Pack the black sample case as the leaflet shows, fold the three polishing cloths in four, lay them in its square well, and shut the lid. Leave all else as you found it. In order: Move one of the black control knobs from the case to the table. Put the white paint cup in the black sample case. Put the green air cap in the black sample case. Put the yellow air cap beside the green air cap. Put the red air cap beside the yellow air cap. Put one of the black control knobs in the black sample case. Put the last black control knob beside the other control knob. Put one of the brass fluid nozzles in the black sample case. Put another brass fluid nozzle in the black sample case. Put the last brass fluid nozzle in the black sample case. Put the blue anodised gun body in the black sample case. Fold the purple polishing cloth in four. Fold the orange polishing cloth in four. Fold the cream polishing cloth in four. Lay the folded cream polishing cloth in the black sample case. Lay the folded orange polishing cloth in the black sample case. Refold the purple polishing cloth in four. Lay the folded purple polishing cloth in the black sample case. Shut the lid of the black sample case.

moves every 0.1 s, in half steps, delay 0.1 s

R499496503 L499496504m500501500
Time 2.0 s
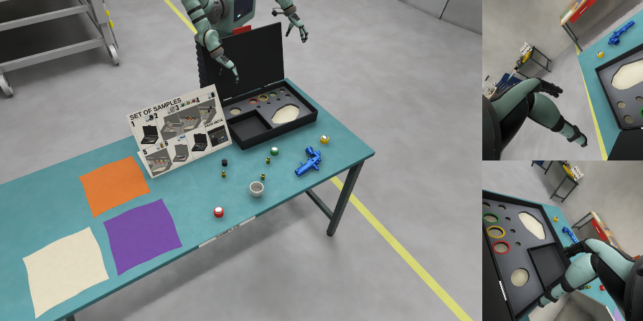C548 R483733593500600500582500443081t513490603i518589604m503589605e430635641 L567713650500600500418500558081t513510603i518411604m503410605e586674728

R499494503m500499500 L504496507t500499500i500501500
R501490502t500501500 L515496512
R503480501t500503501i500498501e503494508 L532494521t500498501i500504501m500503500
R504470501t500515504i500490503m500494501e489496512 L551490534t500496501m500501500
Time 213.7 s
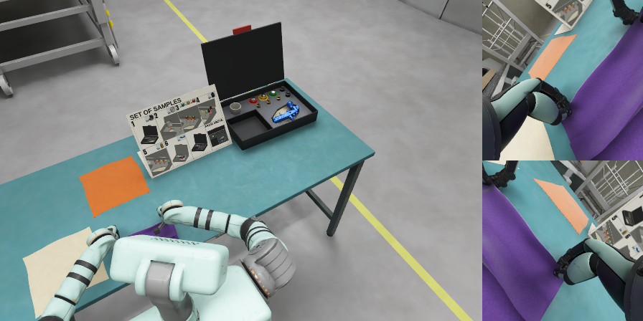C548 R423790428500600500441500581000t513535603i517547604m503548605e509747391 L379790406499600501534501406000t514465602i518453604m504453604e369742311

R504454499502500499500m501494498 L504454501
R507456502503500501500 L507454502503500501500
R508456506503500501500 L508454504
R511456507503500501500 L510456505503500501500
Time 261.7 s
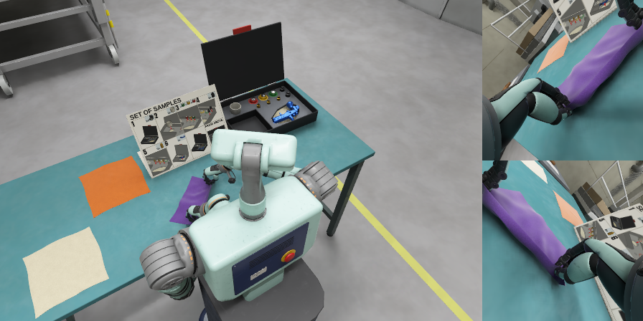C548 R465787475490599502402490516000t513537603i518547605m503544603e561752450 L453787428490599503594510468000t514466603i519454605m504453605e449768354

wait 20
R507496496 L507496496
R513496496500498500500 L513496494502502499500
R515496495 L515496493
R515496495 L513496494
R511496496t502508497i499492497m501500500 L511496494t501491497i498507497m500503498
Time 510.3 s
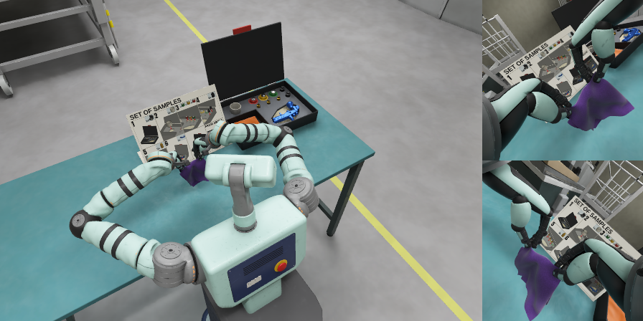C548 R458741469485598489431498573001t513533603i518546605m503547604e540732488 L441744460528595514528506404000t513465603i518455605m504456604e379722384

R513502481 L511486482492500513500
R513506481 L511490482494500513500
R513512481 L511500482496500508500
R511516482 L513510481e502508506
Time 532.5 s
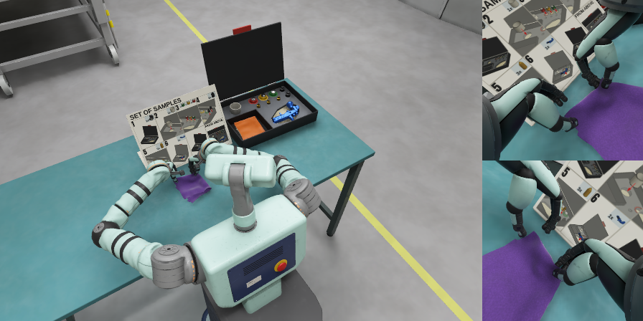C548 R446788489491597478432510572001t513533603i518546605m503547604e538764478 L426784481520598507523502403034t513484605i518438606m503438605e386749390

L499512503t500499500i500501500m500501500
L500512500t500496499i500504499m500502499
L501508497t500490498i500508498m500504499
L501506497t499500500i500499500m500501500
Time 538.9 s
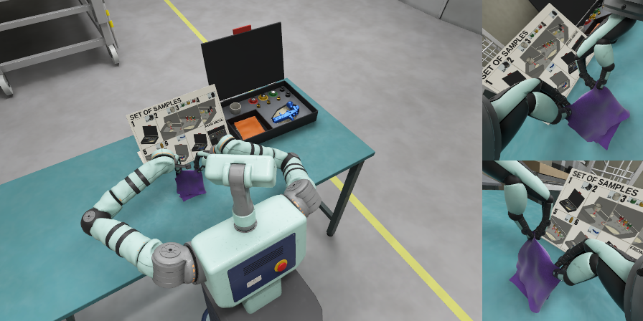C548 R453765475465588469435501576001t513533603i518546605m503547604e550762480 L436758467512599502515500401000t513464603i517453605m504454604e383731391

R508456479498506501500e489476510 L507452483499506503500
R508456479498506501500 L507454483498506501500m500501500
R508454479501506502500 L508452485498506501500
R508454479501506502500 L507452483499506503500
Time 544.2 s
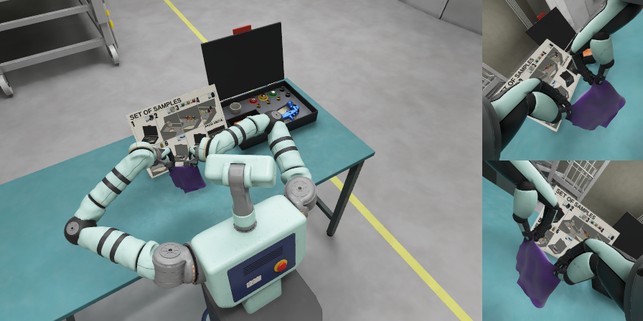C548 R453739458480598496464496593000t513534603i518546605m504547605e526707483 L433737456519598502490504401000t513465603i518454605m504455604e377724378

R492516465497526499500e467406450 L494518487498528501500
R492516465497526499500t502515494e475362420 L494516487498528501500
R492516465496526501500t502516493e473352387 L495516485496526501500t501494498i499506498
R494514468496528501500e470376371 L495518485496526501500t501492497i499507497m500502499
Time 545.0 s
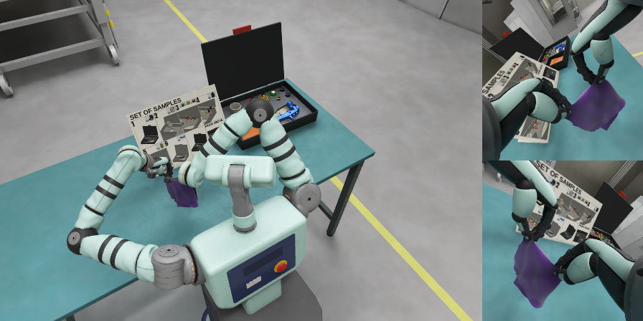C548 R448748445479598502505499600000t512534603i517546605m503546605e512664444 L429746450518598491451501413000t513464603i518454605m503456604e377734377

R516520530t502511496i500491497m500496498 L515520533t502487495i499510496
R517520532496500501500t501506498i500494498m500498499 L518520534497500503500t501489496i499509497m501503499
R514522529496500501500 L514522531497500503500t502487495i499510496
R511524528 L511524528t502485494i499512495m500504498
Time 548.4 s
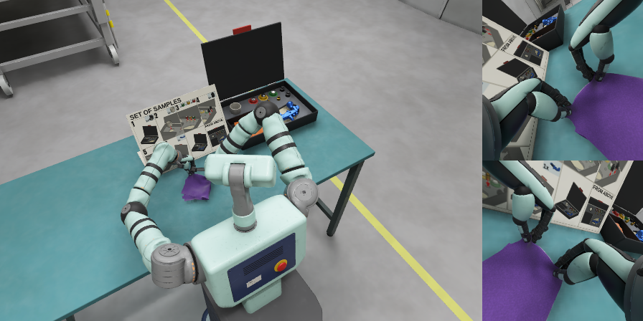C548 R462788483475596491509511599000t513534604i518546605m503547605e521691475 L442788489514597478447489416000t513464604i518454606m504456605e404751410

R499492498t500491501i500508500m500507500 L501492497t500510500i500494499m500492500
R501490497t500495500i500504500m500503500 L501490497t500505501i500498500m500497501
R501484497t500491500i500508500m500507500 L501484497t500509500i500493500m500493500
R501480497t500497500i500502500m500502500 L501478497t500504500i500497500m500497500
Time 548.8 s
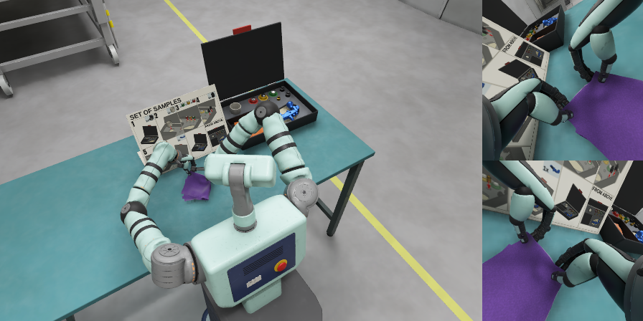C548 R461787483475596491509511599010t513528604i518551605m503551605e522690475 L442787489514597478447489416007t512470604i518451605m504451605e404750410

R501480497t500493500i500507500m500507500 L501478497t500508500i500493500m500492500
R501480497t500494500i500506500m500506500 L501480497t500508500i500492500m500492500
R501484497 L499484498
R502488499 L499488498
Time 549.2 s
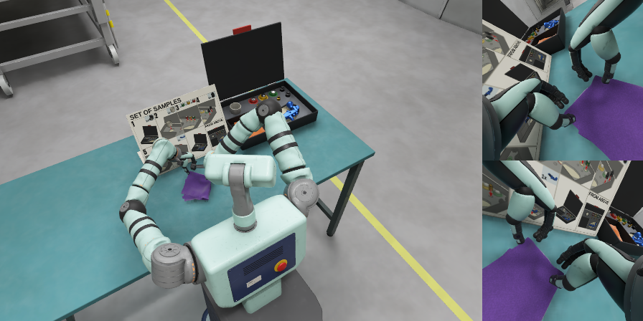C548 R461783482475596491509511599025t512520604i518558605m503558605e523688474 L442783489513597478447489416024t512479604i518442605m504442605e404748410

hold
L501496497
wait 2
R501492497 L501492497
R501478497e507494502 L501476497e513486500
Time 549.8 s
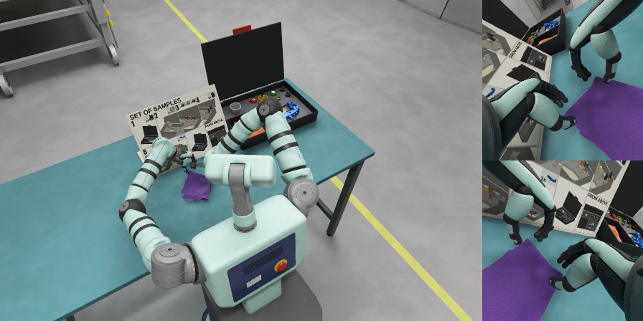C548 R461782483475596491509511599028t512519604i518560605m503560605e524687474 L442782489514597478447489416028t512481604i518440605m504440605e404748410

R501460497e513484502 L501460496e520466496
R503448495e515474499 L503448495503500501500e523450494
R504444494e516472499 L504442494e525448498
R501448497e514474497 L503448497e525450500
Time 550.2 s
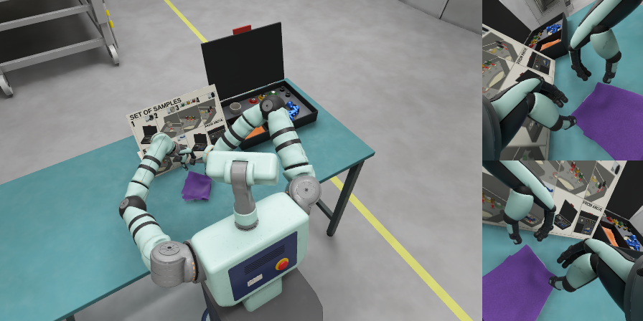C548 R461774482475597491509511599028t512519604i518560605m503560605e527682474 L442774489513597479447489416028t512481604i518440605m504440605e406741409

R500460500e508478497 L500460500e525456500
R499462503e508478497 L498462501e525458500
R500462500e508480499 L499462498e525458498
R501460497e508480499 L501460496e525456500
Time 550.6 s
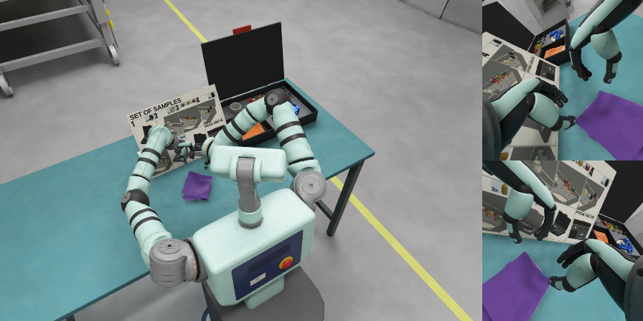C548 R461764483475597491509511599028t512519604i518560605m503560605e530675473 L442764489513597479447489416028t512481604i518440605m504440605e411730409

R501462496e509482501 L503462497500500500500e530458501
R501474497e505490503 L501474497e532462502
Re504506507 Le522482503
L499500498500500500500
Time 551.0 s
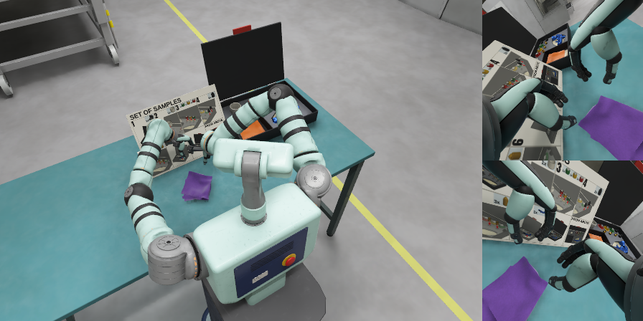C548 R462757482475597491509511599028t512519604i518560605m503560605e531671473 L442757489514597479447489416028t512481604i518440605m504440605e416721408

hold
R498494501500500500500
hold
L503494495500498500500
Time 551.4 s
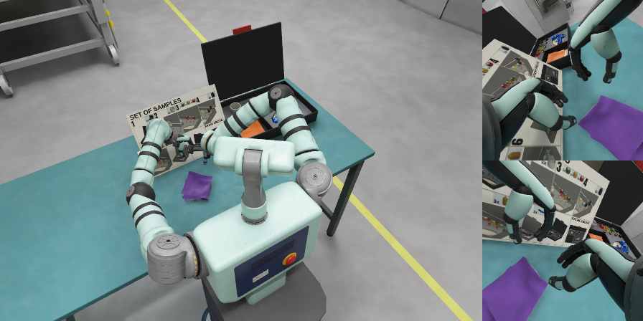C548 R461758483476597491509512599028t512519604i518560605m503560605e532672473 L442758490514597478447489416028t512481604i518440605m504440605e417721408

R497502499502490499500 L497502486504490499500
R492512507504478499500 L491510478510480499500m500499500
R487516511506474500500 L487516473512474498500
R487516511506472500500i500501500 L486518471512472498500t500501500i500499500
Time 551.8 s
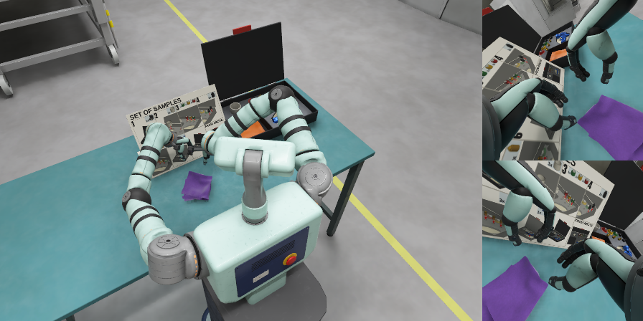C548 R461759484477597490501510599028t512519604i518560605m503560605e532674474 L441759487515597483454492412028t512481604i518440605m504440605e413725403

R487516511506472498500 L488518470512472498500
R489518510504472499500 L491516472512474498500
R489518510504472501500 L491516472514474497500
R489516512506474500500t500499500m500501500 L491518472514472497500t501501500i500499500m500499500
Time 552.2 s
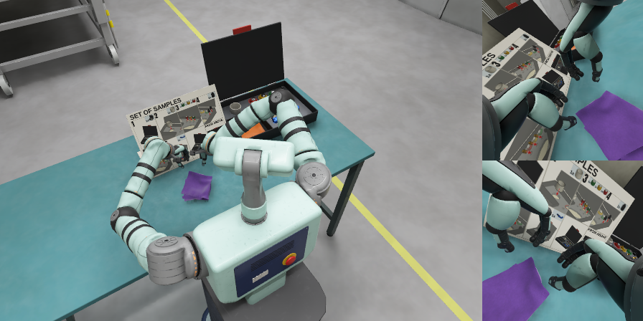C548 R457764486480597489480507598029t512519604i518560605m503560605e534680476 L438764482519598496474501404030t512482604i518439605m504439605e404734392

R487518511506474500500 L491518472512472498500
R484518509506472500500 L493520473512474498500t500502500i500499500m500499500
R482520508504474501500 L495522472512476498500
R475520506504476501500i500501500 L499522471510476499500i500499500m500499500
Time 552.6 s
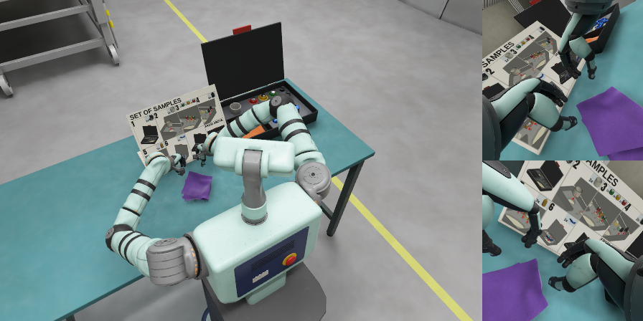C548 R454769489483598490460503591030t512518604i518560605m503561605e534685477 L436768476519598511495512401032t513483604i518438605m504438605e402743380

R470522504504476499500 L503522472510478499500
R470522504504478499500m500501500 L506522473510478499500t500501500i500499500m500499500
R470522504504478501500 L505522471510478499500
R469522502504476501500t500499500 L505524471510478499500t500501500i500499500m500499500
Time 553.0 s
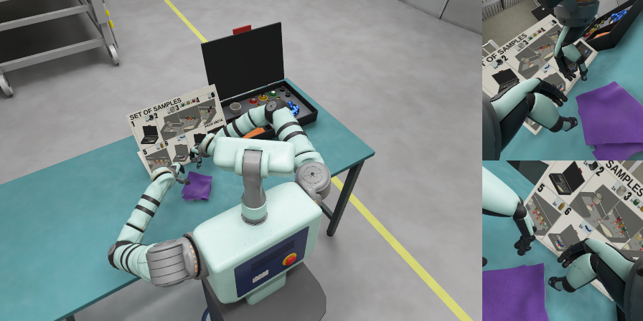C548 R448774490486598489445501584030t512518604i518561605m503561605e530691477 L436773471518596521510519402033t513484604i518438605m504438605e404752371

R472522503506478500500 L504524473510476499500
R473520502506478500500e469520489 L504524475510478499500
R481520500503484501500e476518491 L504522482506486500500
R490520501e485522494 L503520491
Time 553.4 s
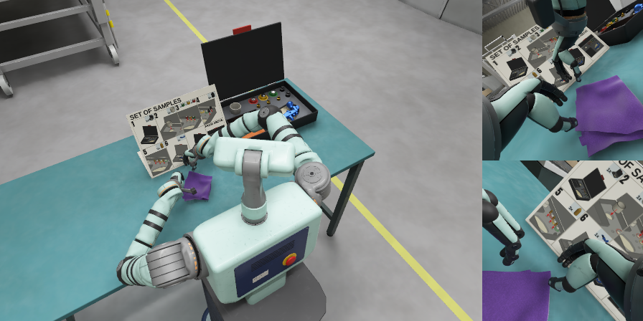C548 R441780492489599491430499571031t512517604i518561605m503562605e524695475 L437780465514594532530527408035t512485604i518437605m503436605e411762362

R498518501e491520497 L501518497
R501514497 L501514497
R502510499 L501510497
R502504499 L501506497
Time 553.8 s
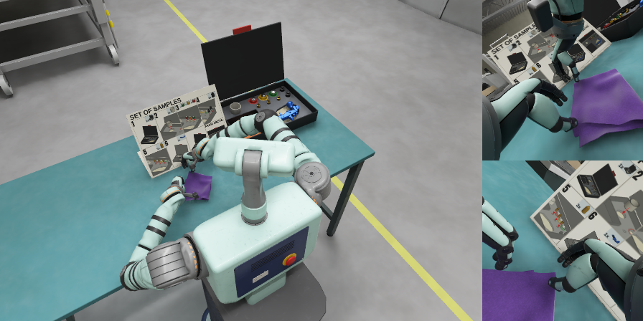C548 R439785492489599491428498569032t512517604i518561605m503562605e522699474 L437784464513593534532528409035t512485604i518437605m503436605e413764360

R501500497
hold
L502496499
hold
R503498497
R503506497 L500504500
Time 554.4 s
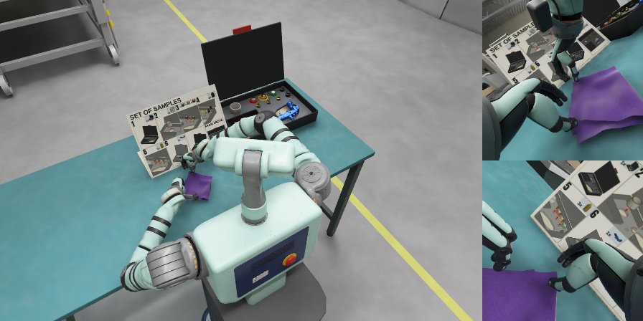C548 R439786492489599491428498569032t512517604i518561605m503562605e522700474 L437785464513593533532528409035t512485604i518437605m503436605e413764359

R501514497 L501510502
R501512497 L503508501
hold
hold
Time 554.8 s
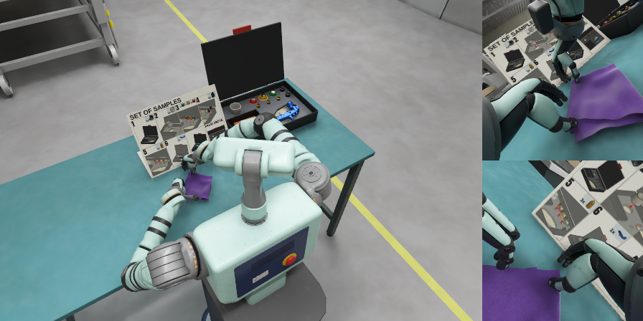C548 R439788492489599491428498569032t512517604i518561605m503562605e522703474 L437787465513593533532528409035t512485604i518437605m503436605e413764359

hold
hold
R502500499 L500500500
L500502500
R501500497 L502504499
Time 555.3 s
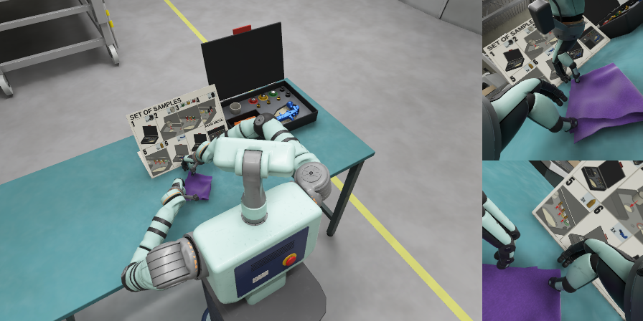C548 R439789492489599491428498569032t512517604i518561605m503562605e522703474 L437788465513593533532528409035t512485604i518437605m503436605e413764359

L501504497
R501498497 L501504497
R502500499
Lt500502501
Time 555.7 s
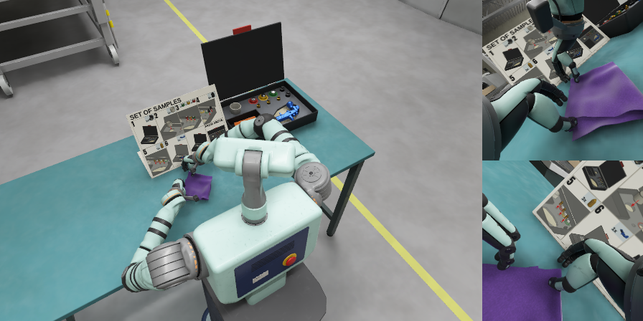C548 R439789492489599491428498569032t512517604i518561605m503562605e521703474 L437789465513593533532528409034t513483604i518437605m503436605e414765359

R502500499 Lt500503501
hold
Lt500504500
L502504499
Lt499504500
R502498499 Lt499505501
R502500499
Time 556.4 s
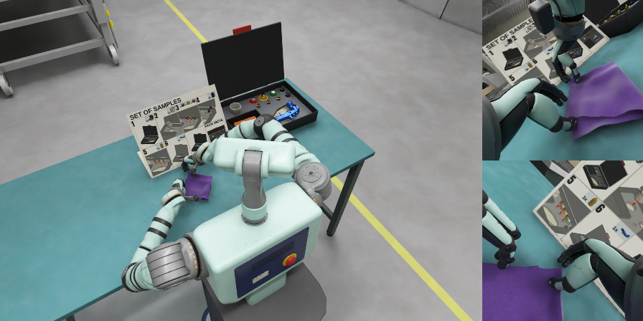C548 R439790492489599491428498569032t512517604i518561605m503562605e521704474 L437789465514593533532528409034t513483604i518437605m503436605e414765359

R501502497t501500500
Rt501506500i500497500m501498500 Lt499506501
R503500497t501511498i499493499m501497499
R505502496t502517496i499490498m500494499
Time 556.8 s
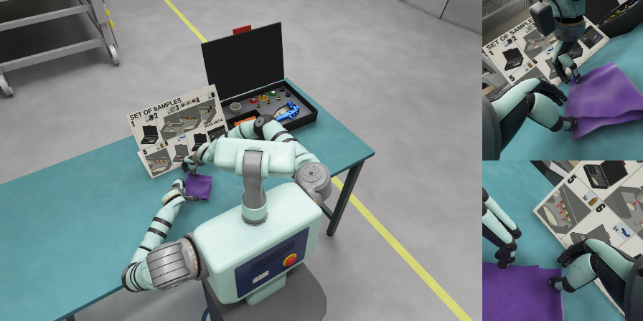C548 R439790492489599491428498569030t512518604i518561605m503561605e521704474 L437789465514593533531528409034t513483604i518437605m503436605e414765359

R505500496t501513497i500492498m500495499 Lt499507500
R504500494t501511497i500492498m500494499
R504500494t500507498i500494499m500495500
R505500496t500506498i500495499m500495500 Lt499507501
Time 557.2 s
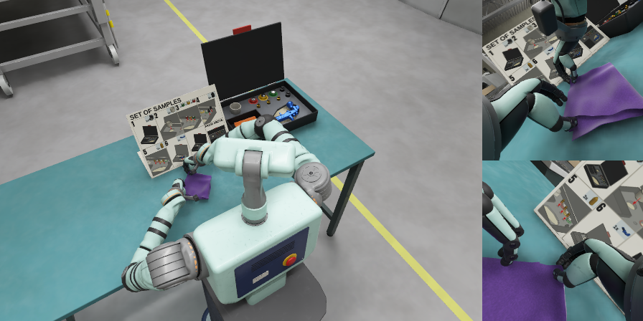C548 R440791491489599491428498569008t514533601i517551603m504556604e522705474 L437789465514593533532528409034t513484604i518437605m503436605e414765359

R505500496t500506499i500495499m500496500
R504502494t501506498i500494498 Lt499508501
R504502494t501507498i499493498m500497500
R504502494i499492498m500497500
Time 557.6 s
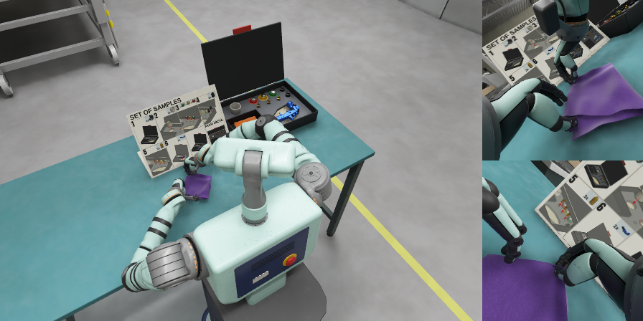C548 R441791490489599491428498569000t514537601i518549603m504550603e523705474 L437789465514593533532528409035t513484605i518437605m503436605e414765359

R505504496t501507497
R505504496t501508497i500491497m500497500 Lt499509500
R504502494t501509497m500497500
hold
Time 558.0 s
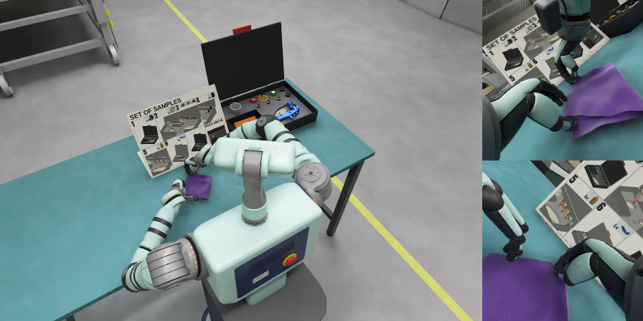C548 R441791490488599491428498569000t514536601i517549604m504548603e523705475 L437789465514593533532528409035t513484605i518437605m503436605e414765359

R503504497t501510496i500490496
Rm500496499
hold
Lt499509501
hold
R502498499500500500500
hold
R502498499
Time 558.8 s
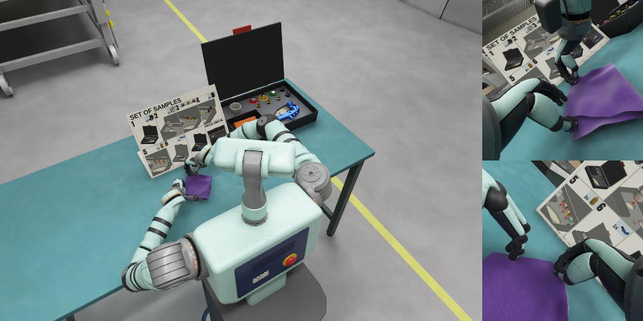C548 R441791490489599492428497569000t514537602i519549604m503548603e524705475 L437789465514593533532528409036t513485605i518437605m503436605e414765360

R502496499
R502494499
hold
Rt500506498i499493498m500497500
R501496497t499501500i499496499m500499500 Lt499508500
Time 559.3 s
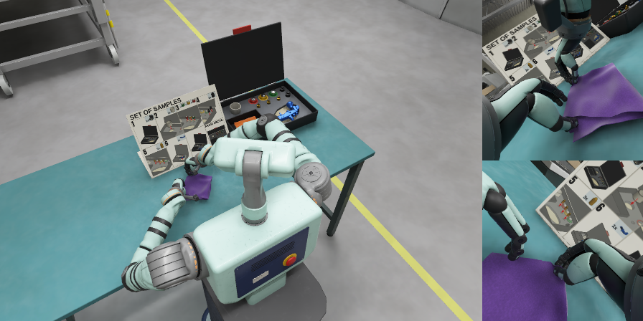C548 R441790490489599491428498569000t514536602i518548605m503548604e524704475 L437788465514593533532528409036t513485605i518437605m503436605e414765360

hold
Ri499496499
hold
Rm500499500 L501504496
L501504489
L499504485t498508500
L498504482
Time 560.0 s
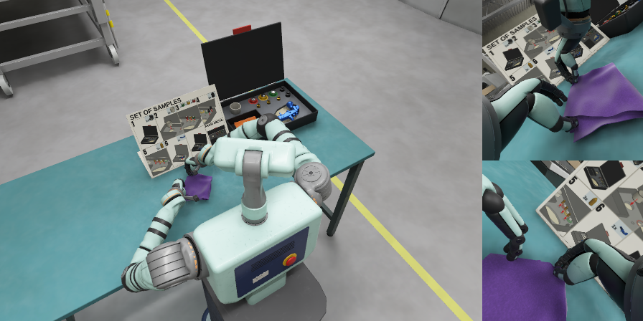C548 R441790490489599491428498569000t513535603i517547605m503548604e524704475 L437789464514593533532528409036t514485605i518437605m503436605e413765359

L498504482
L498504482t497507500
Rt500503499 L496504482
L496504482t497506500
